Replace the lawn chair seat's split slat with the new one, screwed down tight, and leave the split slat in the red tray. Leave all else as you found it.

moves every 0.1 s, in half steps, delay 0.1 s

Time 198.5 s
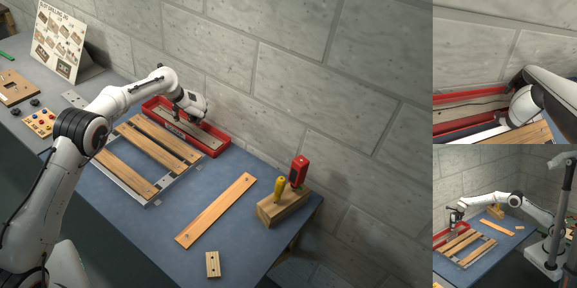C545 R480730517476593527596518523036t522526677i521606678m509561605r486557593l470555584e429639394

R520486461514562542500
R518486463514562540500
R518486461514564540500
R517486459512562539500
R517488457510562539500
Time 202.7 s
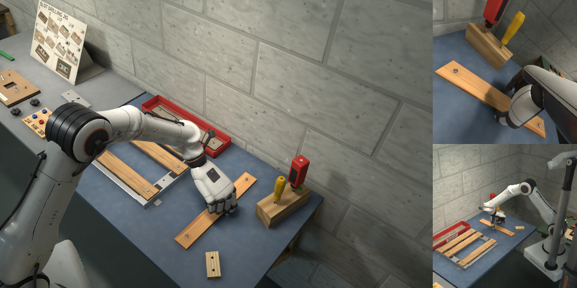C545 R513748423500600500576500434032t521530677i521604678m509561605r486557594l470555584e438620374

R499500496500502500500t500502499i500497499
Rt501509498i502490498m500501497r500501497l500500498
Rt502516496i503484496m500499495r500500496l501500496
Rt502519496i502482496m500500495r500500496l501501496
R498492498t502519496i502481496m500500495r500500496l501501496
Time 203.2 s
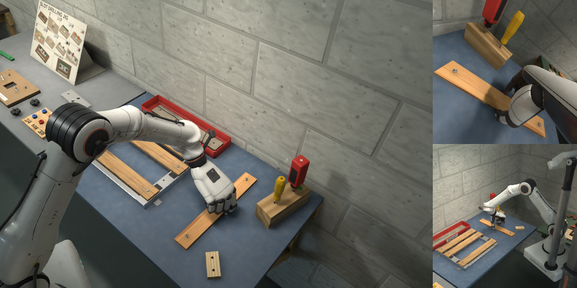C545 R513748423500600500575500434029t521531676i522602678m509561601r486557590l470556582e439620374

R498480498t501519496m500500495r500500496l501501496
R498466498m500500496r500501496
R500456500m500500496r500501496l500501497
R491454506500496500500m500500496r499501496l500501497
R472458517500490500500m500500496r499501496l500501497
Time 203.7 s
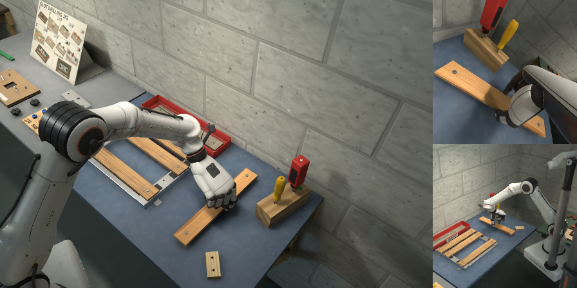C545 R512741423500600500575500434029t521531676i522602678m509562594r486558584l470557576e437617372

R451462531500482500500
R434466543500472500500m500502498r500502498l500501498
R422472549500466500500
R422476551500462500500
R426482550502462502500m500501499r499502499
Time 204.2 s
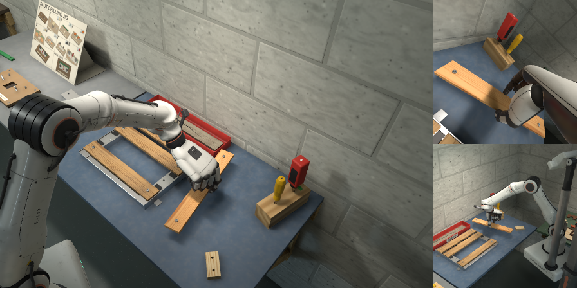C545 R496732434501600499589499454030t521531676i522602678m509563590r486560580l469559573e427611369

R431488547502462502500
R429494545502460502500
R431498545502460502500
R434500542502462502500
R434500542502460500500
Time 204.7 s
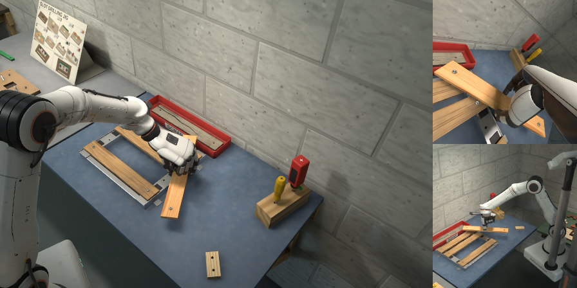C545 R476731448500600499600500491030t521531676i522602678m509564589r485561580l469559572e418607367

R437500538502460500500
R435500540502460502500
R437498536502462502500
R437498536502460502500
R437500536502460502500
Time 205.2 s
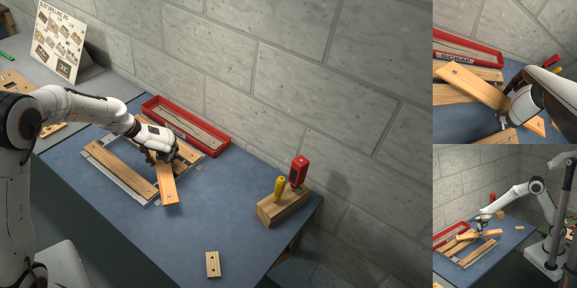C545 R459731460501600499596499528030t521531676i522602678m509564589r485561580l469559572e412605366

R438502534502460502500
R436500532504460503500
R437500530504462503500
R439500528502466502500
R448500524502470502500
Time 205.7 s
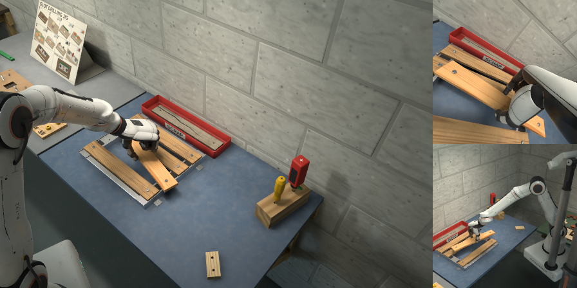C545 R441732470501600499579500562030t521531676i522602678m509564589r485561580l469559572e408604365

R459502518502476502500
R471504510502484502500
R478506506502490502500
R487506503502494500500
R492506500502496500500
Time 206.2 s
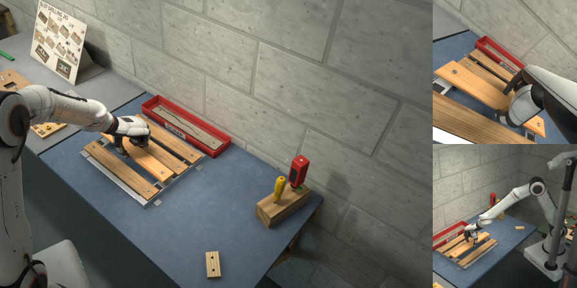C545 R431734474500600500567500575030t521531676i522602678m509564589r485561580l469559572e406605366

R496506499
R498504500500498502500
R500502500
R500500498t503519496
hold
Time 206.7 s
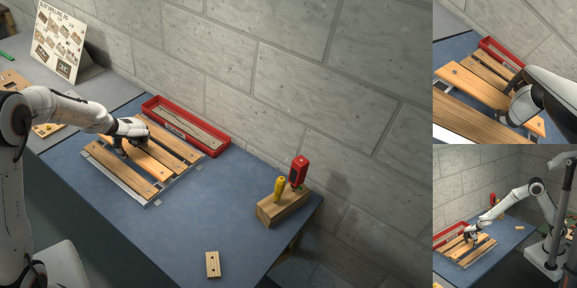C545 R431736475500600500565501576030t521531676i522602678m509564589r485561580l469559572e406605367

hold
hold
hold
hold
hold
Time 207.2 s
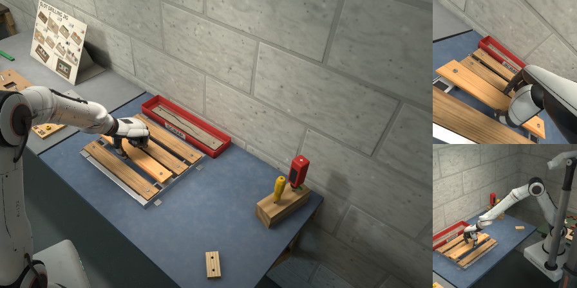C545 R430736475500600500565500576030t523531676i522602678m509564589r485561580l469559572e406605367

hold
hold
Rt501519496
hold
R500500498500500498500
R503508496
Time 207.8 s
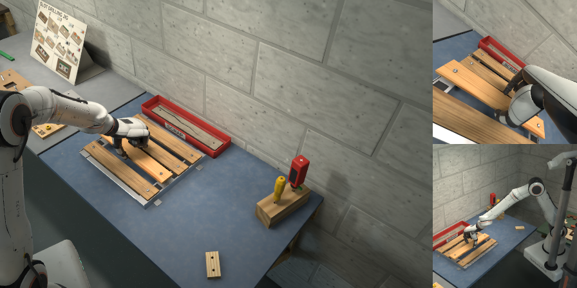C545 R430736475500600500565500576030t523531676i522602678m509564589r485561580l469559572e406605367

R505514495498498498500
R505516495
R502512498
R500510498
R500506498
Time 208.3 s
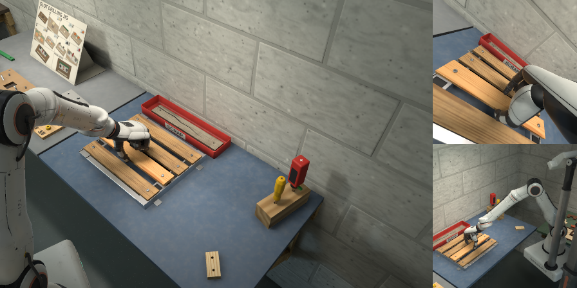C545 R431740475501600499564500576030t523531676i522602678m509564589r485561580l469559572e407607369

R501506496
R501506496
R500504498
Rt500519496
hold
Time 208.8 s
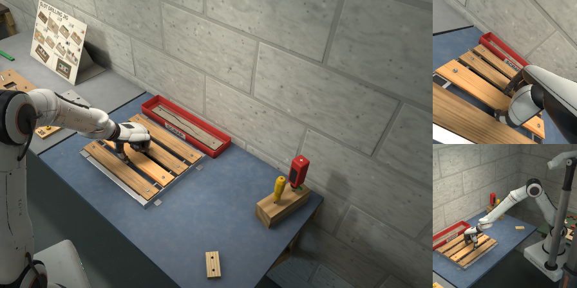C545 R432741475501600499564500577030t522531677i522601678m509564589r485561580l469559572e407607370

hold
R501504496t500513498i501488498
R501506496t500503500i500497500
Rt500499500i500501500
R501500496t500499500i500502500
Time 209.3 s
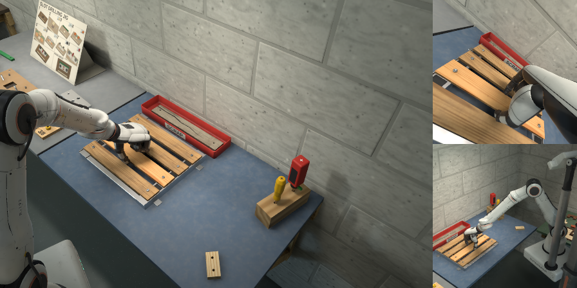C545 R432742475501600499564500576032t522530677i521602678m509564589r485561580l469559572e407608370

R500492498t500498500i500502500
R500484498i500502500
R500472498t499497500i500502500
R498464498m500499502r500499501l500499501
R498464498i500501500m500499507r500497504l501498505
